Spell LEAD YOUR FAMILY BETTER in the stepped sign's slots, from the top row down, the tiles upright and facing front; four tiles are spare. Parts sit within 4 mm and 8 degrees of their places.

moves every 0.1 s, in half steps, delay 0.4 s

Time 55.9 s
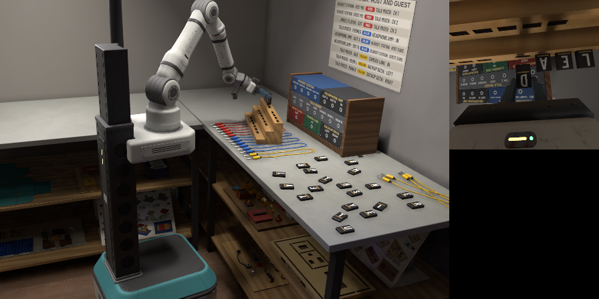C522 R562655824588547508490500600031e480549778

R500524500
R498520500
hold
hold
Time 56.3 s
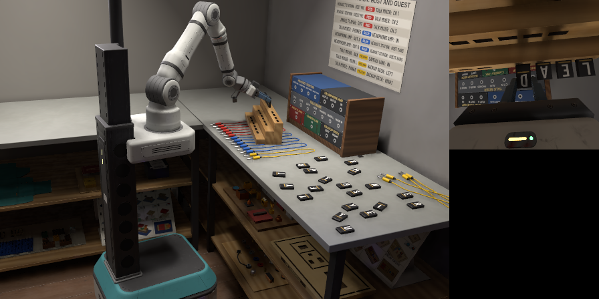C522 R562660825588547509490500599031e482551780

R500502500500500500510
R500502498500500502504
hold
R500498500500500500500
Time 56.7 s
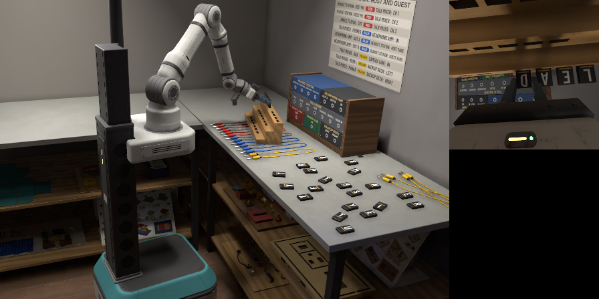C522 R562663825588547509490500599031e483554782

hold
hold
R498496500
R486484498
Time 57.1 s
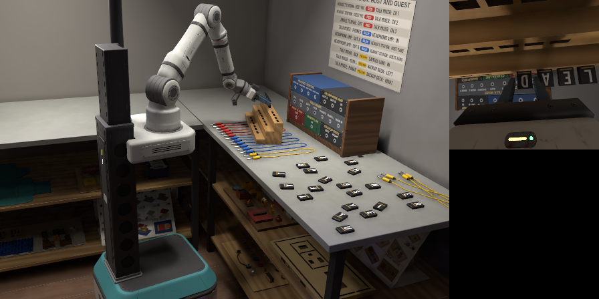C522 R562663824587548509490500599035e483554782

R476470496
R474464489499496498500
R483464477493488496500
R497466446482476491500
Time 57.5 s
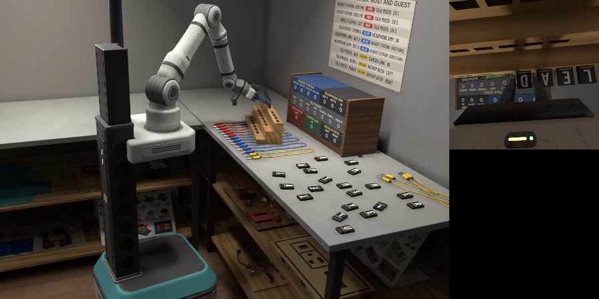C522 R562663825588547509490500599035e483554782

R511462414469466486509
R523470386459460483500
R530480375453458484500
R533494368450460487500
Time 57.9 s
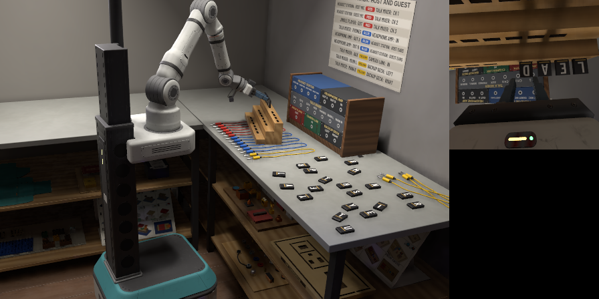C522 R557656822588546512484504599035e479548778

R536502367450462487500
R534510366449462489500
R534514366451462492500
R532516366451464492500
